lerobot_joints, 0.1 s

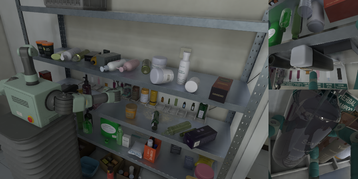R joints 79 21 -104 71 28 -92 -134, 778 -229 1063, 88 -44 -16, -44 -90 0, 63, tips 0 -60 146, 23 17 144, -25 17 145. L joints -47 66 50 139 102 -83 -34, 327 394 1026, 46 -25 -85, 2 96 -27, 142, tips 0 82 147, 71 -41 147, -71 -41 147. Torso joints 452. Base. Camera -486 -884 1766, 81 38 -44, 45 -89 5
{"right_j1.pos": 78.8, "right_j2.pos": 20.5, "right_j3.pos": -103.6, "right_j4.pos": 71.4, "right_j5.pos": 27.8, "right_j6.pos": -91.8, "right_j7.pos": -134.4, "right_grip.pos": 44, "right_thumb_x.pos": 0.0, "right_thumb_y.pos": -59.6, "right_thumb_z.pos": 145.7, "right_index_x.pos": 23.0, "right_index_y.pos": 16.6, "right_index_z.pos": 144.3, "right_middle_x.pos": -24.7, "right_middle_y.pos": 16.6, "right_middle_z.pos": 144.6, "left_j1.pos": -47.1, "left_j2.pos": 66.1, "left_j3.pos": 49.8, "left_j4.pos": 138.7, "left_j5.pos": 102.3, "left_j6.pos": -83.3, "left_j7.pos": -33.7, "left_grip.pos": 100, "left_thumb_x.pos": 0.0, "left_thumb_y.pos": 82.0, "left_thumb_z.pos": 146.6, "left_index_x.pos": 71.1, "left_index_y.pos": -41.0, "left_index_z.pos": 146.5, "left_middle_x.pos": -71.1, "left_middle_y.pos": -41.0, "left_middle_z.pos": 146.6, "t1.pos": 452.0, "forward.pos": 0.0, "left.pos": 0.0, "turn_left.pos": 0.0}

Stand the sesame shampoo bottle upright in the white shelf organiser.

{"right_j1.pos": 78.3, "right_j2.pos": 20.4, "right_j3.pos": -103.7, "right_j4.pos": 71.0, "right_j5.pos": 27.4, "right_j6.pos": -91.6, "right_j7.pos": -134.0, "right_grip.pos": 33, "right_thumb_x.pos": 0.0, "right_thumb_y.pos": -14.6, "right_thumb_z.pos": 135.0, "right_index_x.pos": 19.0, "right_index_y.pos": -9.4, "right_index_z.pos": 136.3, "right_middle_x.pos": -16.8, "right_middle_y.pos": -9.4, "right_middle_z.pos": 135.6, "left_j1.pos": -47.1, "left_j2.pos": 66.0, "left_j3.pos": 49.9, "left_j4.pos": 138.8, "left_j5.pos": 102.3, "left_j6.pos": -83.3, "left_j7.pos": -33.7, "left_grip.pos": 100, "left_thumb_x.pos": 0.0, "left_thumb_y.pos": 82.0, "left_thumb_z.pos": 146.6, "left_index_x.pos": 71.1, "left_index_y.pos": -41.1, "left_index_z.pos": 146.5, "left_middle_x.pos": -71.1, "left_middle_y.pos": -41.0, "left_middle_z.pos": 146.5, "t1.pos": 452.1, "forward.pos": -0.1, "left.pos": -0.1, "turn_left.pos": 0.0}
